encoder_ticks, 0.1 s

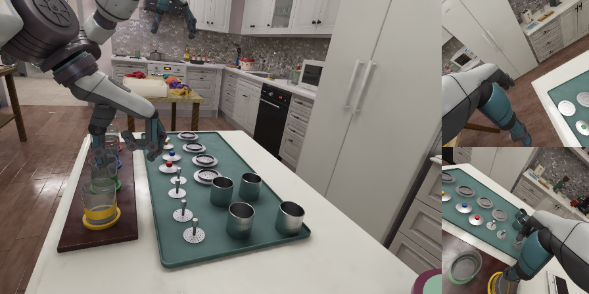R joints 133 79 -106 129 60 -66 60, 626 -345 131, 0 0 -100, 100 -4 0, 47, tips 22 9 153, 23 98 147, 8 54 93. L joints 106 31 -38 94 49 -109 36, 819 189 383, 0 0 -100, -100 0 0, 119, tips 22 14 152, 30 -130 154, 6 -130 154. Torso joints 431. Camera 607 -798 353, 39 83 -39, 92 -38 11
3556,2947,843,3518,2730,1296,2727,47,22,9,153,23,98,147,8,54,93,3252,2405,1617,3123,2604,807,2463,119,22,14,152,30,-130,154,6,-130,154,431

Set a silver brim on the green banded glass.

3551,2910,835,3486,2721,1308,2740,35,23,19,141,25,89,135,8,54,93,3253,2405,1617,3122,2605,807,2463,119,22,14,152,30,-130,154,6,-130,154,431
